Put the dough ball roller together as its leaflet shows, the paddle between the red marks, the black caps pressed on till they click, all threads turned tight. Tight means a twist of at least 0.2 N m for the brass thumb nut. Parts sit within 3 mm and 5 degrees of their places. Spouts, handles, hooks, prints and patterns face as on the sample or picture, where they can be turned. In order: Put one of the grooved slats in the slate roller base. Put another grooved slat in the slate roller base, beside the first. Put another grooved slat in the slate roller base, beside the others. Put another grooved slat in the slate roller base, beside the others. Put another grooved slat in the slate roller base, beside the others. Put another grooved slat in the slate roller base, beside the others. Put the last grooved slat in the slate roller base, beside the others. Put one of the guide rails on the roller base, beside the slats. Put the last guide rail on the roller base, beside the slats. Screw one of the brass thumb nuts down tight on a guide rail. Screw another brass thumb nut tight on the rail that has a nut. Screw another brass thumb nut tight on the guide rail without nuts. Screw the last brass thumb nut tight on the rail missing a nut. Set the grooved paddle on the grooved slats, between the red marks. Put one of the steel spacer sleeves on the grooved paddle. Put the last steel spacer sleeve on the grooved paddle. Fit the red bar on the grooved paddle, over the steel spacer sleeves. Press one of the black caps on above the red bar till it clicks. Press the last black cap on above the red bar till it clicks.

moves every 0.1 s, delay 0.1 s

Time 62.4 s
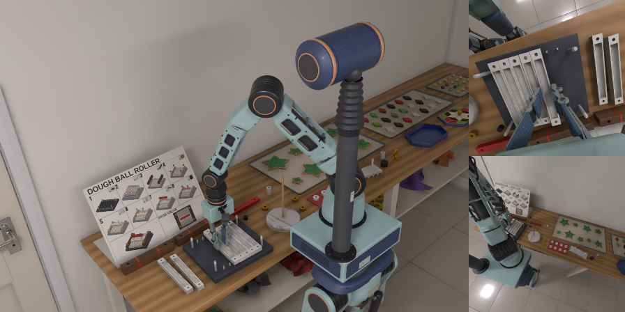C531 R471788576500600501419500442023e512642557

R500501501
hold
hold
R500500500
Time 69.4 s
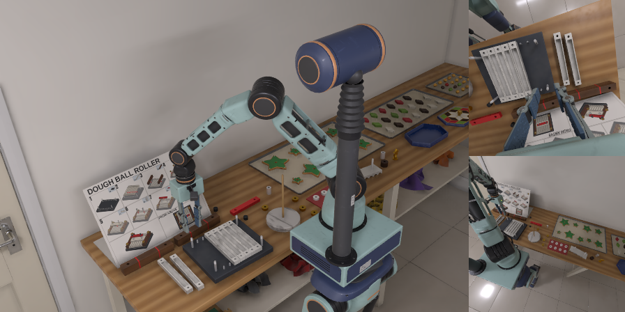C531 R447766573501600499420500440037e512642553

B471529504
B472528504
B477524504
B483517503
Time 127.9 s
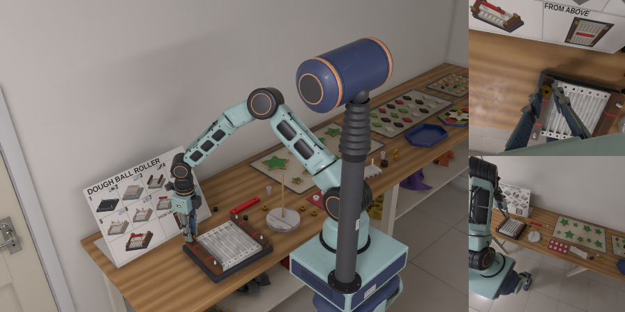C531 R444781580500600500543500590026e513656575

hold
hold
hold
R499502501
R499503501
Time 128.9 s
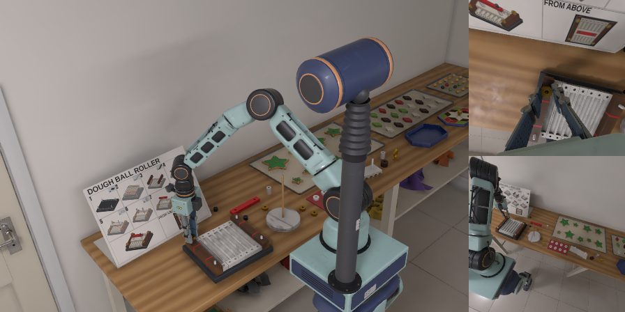C531 R444782580500600500543500590026e512656575

R499500501500529500500
R499500500500542501500
R499500500500551501500
R499500500500555500500
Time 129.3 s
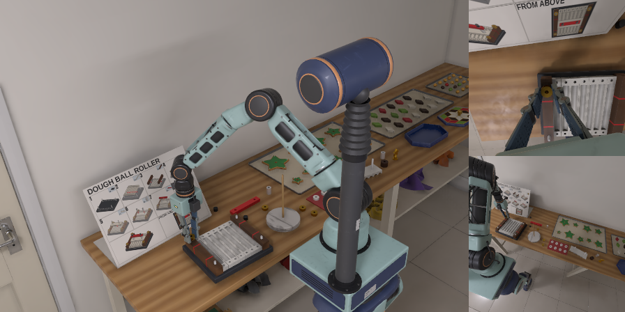C531 R444783580500600500573500568026e511655572

R499500501500555500500e491495479
R499500500500555500500
R499500500500555500500
R499500500500555500500
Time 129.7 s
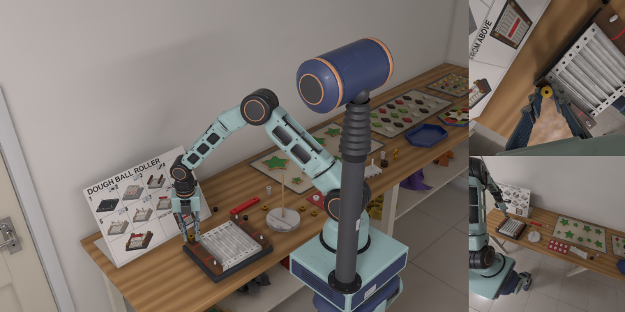C531 R444783580500600500600500493026e507653564

R500499500500555500500
R500499500500556501500
R500499500500555500500
R500499500500555500500
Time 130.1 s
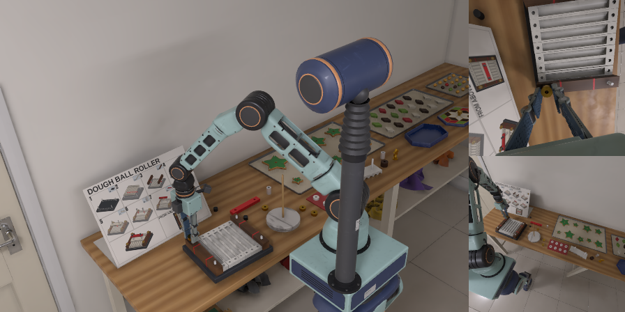C531 R444783580500600500562500422026e504652557

R500499499500555500500e491501479
R500499499499555500500
R500499499499555500500
R500499498500555500500
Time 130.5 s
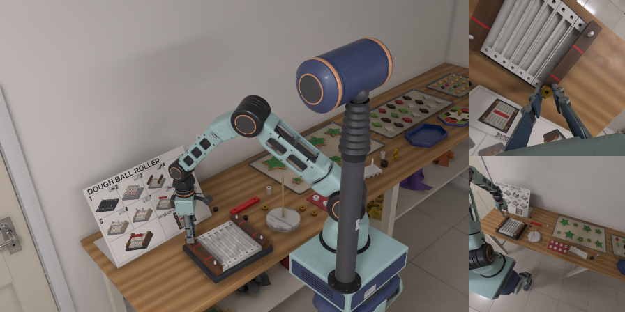C531 R444783580500600500484500401026e501653549

R500499498500555500500
R499499498499555500500
R499499498499555500500
R499499497499554501500e492506480
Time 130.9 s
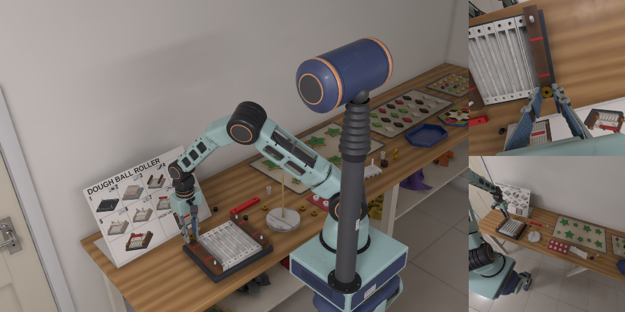C531 R444783581501600500416501445026e498655542

R499499497499555501500
R499499497499556501500
R498499497499556500500
R498499497499556500500
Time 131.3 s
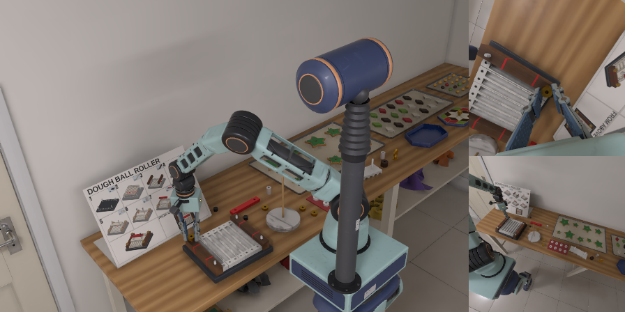C531 R445783581500600500403500523026e494657534

R498499496500555501500
R498499496500554500500
R498499497499555500500
R499500498499555500500e493512484
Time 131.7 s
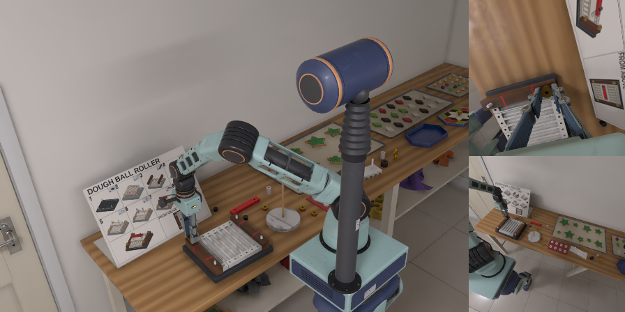C531 R444783581500600500452500588025e491661527

R500500497499555501500
R500500497499555500500
R500500496499553500500e494513484
R500500496499546500500e494512486
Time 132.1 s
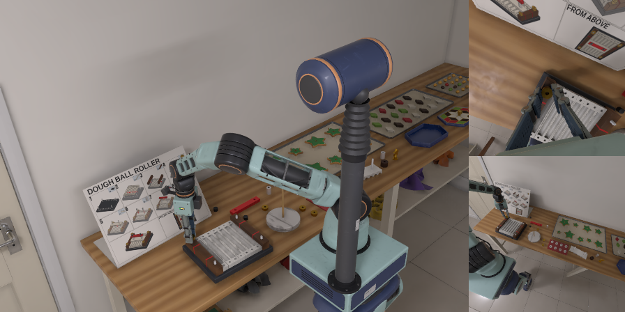C531 R444783581500600500532500595024e489666521

R500500495499536500500
R500500495499521500500
hold
hold
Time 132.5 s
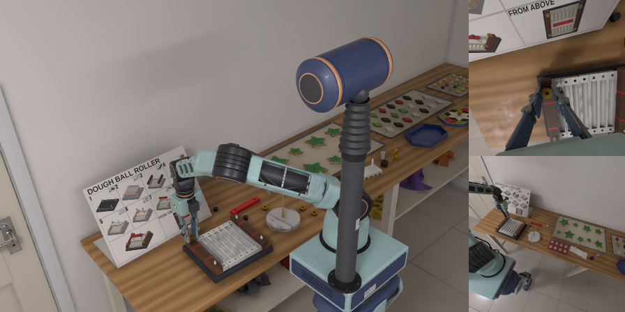C531 R444783581500600501576499565024e487670516

R499500495498499500513
hold
hold
hold
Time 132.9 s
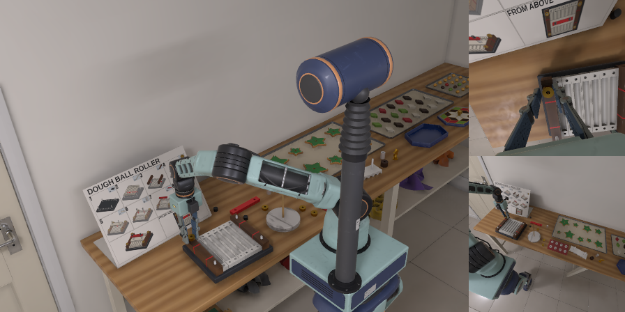C531 R444783580499600500576500565035e487670517

R502501500500497500500
R501500500500486500500
R501500500500472500500
R501500501501457500500
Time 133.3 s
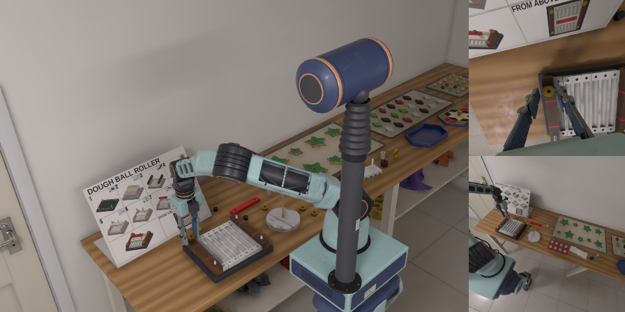C531 R444783580499600500570500571037e487669517

R500500501501447500500
R500499500501444500500e505490513
R500499500500443500500
R501500500500444500500
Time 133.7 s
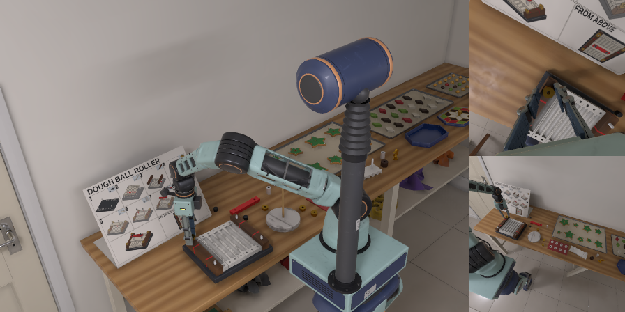C531 R444783580500600500505500600037e490664522

R500499501501443500500
R500500501501443500500
R500500500501443500500
R500499500500443500500
